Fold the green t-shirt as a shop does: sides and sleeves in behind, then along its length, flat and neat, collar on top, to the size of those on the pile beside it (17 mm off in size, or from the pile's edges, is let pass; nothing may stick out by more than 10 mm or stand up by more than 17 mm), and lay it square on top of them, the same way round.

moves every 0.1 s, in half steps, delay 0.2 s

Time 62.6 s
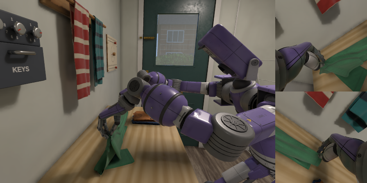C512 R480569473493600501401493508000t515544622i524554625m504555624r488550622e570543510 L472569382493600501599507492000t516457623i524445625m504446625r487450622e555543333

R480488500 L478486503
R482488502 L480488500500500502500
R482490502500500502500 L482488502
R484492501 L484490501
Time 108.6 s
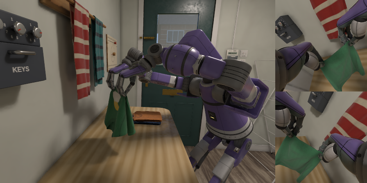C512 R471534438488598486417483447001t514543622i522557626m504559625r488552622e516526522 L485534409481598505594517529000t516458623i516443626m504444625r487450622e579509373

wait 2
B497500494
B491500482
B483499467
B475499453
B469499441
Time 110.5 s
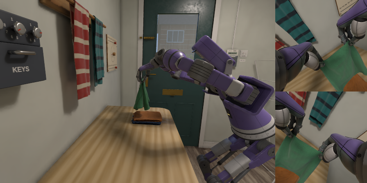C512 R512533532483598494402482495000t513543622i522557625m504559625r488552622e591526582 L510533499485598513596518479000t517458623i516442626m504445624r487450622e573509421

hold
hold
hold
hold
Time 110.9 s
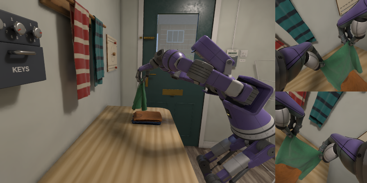C512 R510534531483598494402483495000t513543622i522557625m504559625r488552622e590526582 L509534499485598514596517480000t517458623i516442626m504445624r487450622e573509421

hold
hold
hold
hold
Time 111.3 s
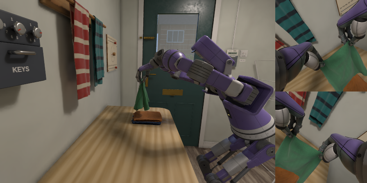C512 R510534531483598494402483495000t513543622i522557625m504559625r488552622e591526582 L509534499485598514596517480000t517458623i516442626m504445624r487450622e573509421

hold
hold
hold
hold
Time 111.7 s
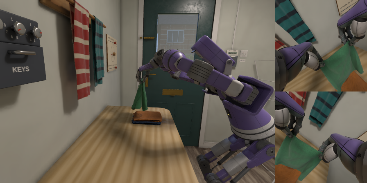C512 R510534531483598494402483495000t513543622i522557625m504559625r488552622e591526582 L509534499485598514596517480000t517458623i516442626m504445624r487450622e573509421

hold
hold
hold
hold
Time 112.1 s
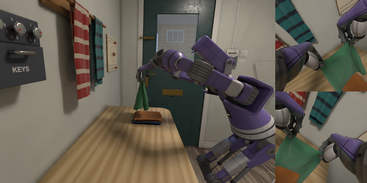C512 R510534531483598494402483495000t513543622i522557625m504559625r488552622e591526582 L509534499485598514596517480000t517458623i516442626m504445624r487450622e573509421

hold
hold
hold
hold
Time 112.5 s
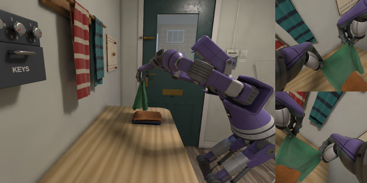C512 R510534531483598494402483495000t513543622i522557625m504559625r488552622e591526582 L509534499485598514596517480000t517458623i516442626m504445624r487450622e573509421

hold
hold
hold
hold
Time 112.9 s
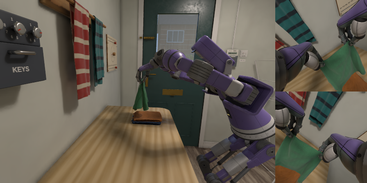C512 R510534531483598494402483495000t513543622i522557625m504559625r488552622e591526582 L509534499485598514596517480000t517458623i516442626m504445624r487450622e573509421

hold
R496500499 L496500501
R490500500 L490500500
R487500498 L488500500
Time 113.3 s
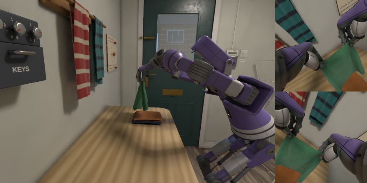C512 R510534531483598494402483495000t513543622i522557625m504559625r488552622e591526582 L509534499485598514596517480000t517458623i516442626m504445624r487450622e573509421

R485500499 L485500499
R485500499 L485500499
R485500499 L484500499
R484502499 L484500499
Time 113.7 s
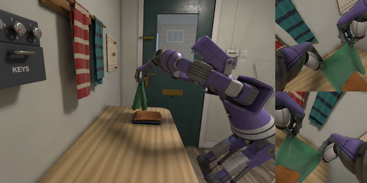C512 R508534531483598494402483495000t513543622i522557625m504559625r488552622e589526580 L506534498485598514596517480000t517458623i516442626m504445624r487450622e573510422

R484502499 L484500499
R482502499 L482500499
R482500499 L482502499
R482502499 L480502500
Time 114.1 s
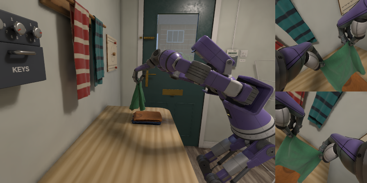C512 R504534531483598494402483495000t513543622i522557625m504559625r488552622e588526578 L502534498485598514596517480000t517458623i516442626m504445624r487450622e572511424

R480502500 L479502498
R479502498 L479502498
R479502498 L477502498
R479502498 L477502498
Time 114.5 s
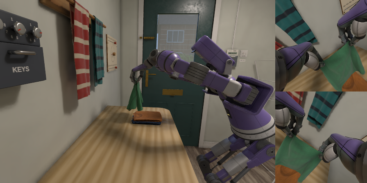C512 R500534531483598494402483495000t513543622i522557625m504559625r488552622e586526576 L498534498486598514596517480000t517458623i516442626m504445624r487450622e571512426

R477502498500502502500 L478504500
R477504498 L477504498
R478504500 L477504498500502500500
R477506498 L477504498
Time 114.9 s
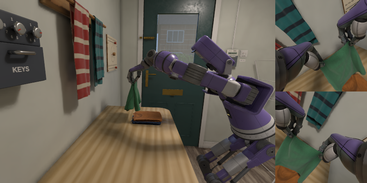C512 R495535530483598494402482495000t513543622i522557625m504559625r488552622e584526572 L493535498486598514596517480000t517458623i516442626m504445624r487450622e570513429

R477504498 L477506498
R479506498 L477506498
R479506498 L477506498
R479508498500502500500 L479506498
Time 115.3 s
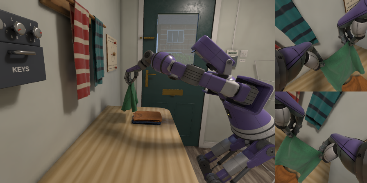C512 R491536530483598494402482495000t513543622i522557625m504559625r488552622e582526569 L488536497486598514596517479000t517458623i516442626m504445624r487450622e569514433

R479506498 L480508500
R482506499 L479508498498500502500
R482508499 L482508499
R484510499 L484508499
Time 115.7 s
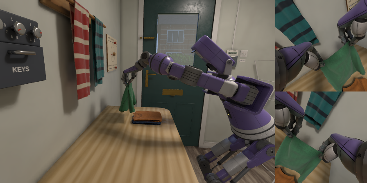C512 R486538530483598494402483496000t513543622i522557625m504559625r488552622e580526565 L484538497486598514596517479000t517458623i516442626m504445624r487450622e569516437

R485510497 L484510499
R485510499 L485512499
R486512501 L487514498
R487518498 L487518498
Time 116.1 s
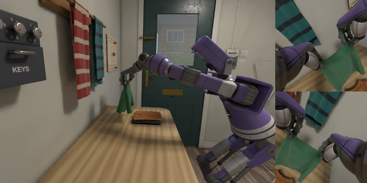C512 R483540529483598494402483496000t513543622i522557625m504559625r488552622e579526561 L480540497485598514596517479000t517458623i516442626m504445624r487450622e568517441

R489524498 L487522498
R488528500 L487528498
R490530500 L489530498
R491530498e498510500 L491530498
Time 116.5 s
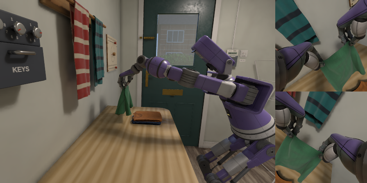C512 R480544529483598494402482496000t513543622i522557625m504559625r488552622e578527559 L478544497485598514596518479000t517458623i516442626m504445624r487450622e568519443

R493528497e500508502 L494528499e499506496
R498524500 L498526500e498506492
R502524500 L502522500
R506522501 L506522499
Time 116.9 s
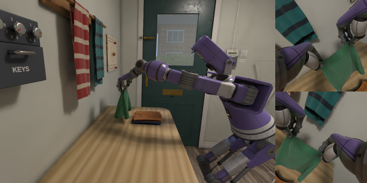C512 R478550529483598494402482496000t513543622i522557625m504559625r488552622e577530559 L476550496485598514596518479000t517458623i516442626m504445624r487450622e567522443

R512518498 L510518498
R516516499 L516516497
R518514499 L520514500
R520512498 L520512498
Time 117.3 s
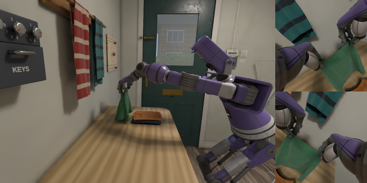C512 R480554529482598494402482496000t513543622i522557625m504559625r488552622e578533562 L478554496485598513596518479000t517458623i516442626m504445624r487450622e567524439

R522510500 L522510498502502498500
R524510499 L524510497
R526508499 L526508497500500500500
R528508497 L528508499
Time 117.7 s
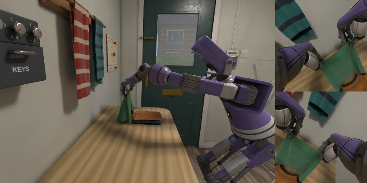C512 R485557529482598494402482496000t513543622i522557625m504559625r488552622e580535567 L482557496485598514596517478000t517458623i516442626m504445624r487450622e567525433

R528506497 L530506498500500502500
R528508499500500500500 L528508499e505494473
R528508499500500502500 L528508499e506490477
R526510499 L526508499
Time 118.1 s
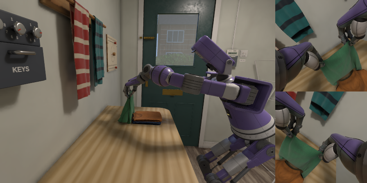C512 R490558528482598494402482496000t513543622i522557625m504559625r488552622e582537572 L488558495484598514596519479000t517458623i516442626m504445624r487450622e567525426

R524510497 L524508497500500500500
R522508498 L522508498
R522508500498500500500 L522510498
R520510500 L522510498500500502500
